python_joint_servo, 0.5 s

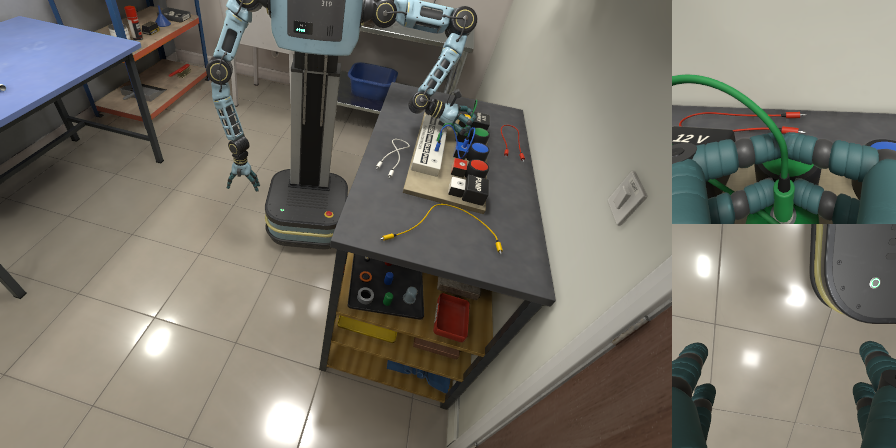R joints 19 30 -102 47 -137 19 149, 203 -292 449, 0 0 -100, 0 100 0, 112, tips 19 -66 131, 19 66 131, -19 66 131, -19 -66 131. L joints 11 93 -59 120 1 -104 -132, 307 609 941, 16 97 -18, 99 -16 0, 0, tips 19 4 107, 19 -5 107, -19 -11 107, -19 11 107. Torso joints 714. Base. Camera 1528 88 1612, -70 4 -72, -4 99 9
right.servo_j([0.334, 0.523, -1.786, 0.817, -2.387, 0.327, 2.605])
right.gripper.move(0.112)
right.move_thumb(0.019, -0.066, 0.131)
right.move_index(0.019, 0.066, 0.131)
right.move_middle(-0.019, 0.066, 0.131)
right.move_ring(-0.019, -0.066, 0.131)
left.servo_j([0.192, 1.615, -1.038, 2.091, 0.019, -1.813, -2.300])
left.gripper.move(0.000)
left.move_thumb(0.019, 0.004, 0.107)
left.move_index(0.019, -0.005, 0.107)
left.move_middle(-0.019, -0.011, 0.107)
left.move_ring(-0.019, 0.011, 0.107)
torso.move(0.714)
base.move(0.000, 0.000, 0.000)

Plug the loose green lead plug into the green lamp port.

right.servo_j([0.335, 0.526, -1.784, 0.827, -2.395, 0.334, 2.611])
left.servo_j([0.182, 1.579, -1.045, 2.054, -0.004, -1.807, -2.294])
left.move_thumb(0.019, -0.005, 0.099)
left.move_index(0.019, 0.011, 0.093)
left.move_middle(-0.019, 0.006, 0.092)
left.move_ring(-0.019, -0.006, 0.092)
